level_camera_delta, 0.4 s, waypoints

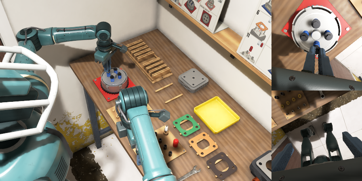R -9 759 454, 0 100 0, 32 0 -95, 110. L -134 940 962, 0 100 0, -48 0 -88, 9. Base. Camera 1047, 0 75 66, 100 0 0

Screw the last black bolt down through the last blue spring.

R500500500 L501509500500500500491 B500500500
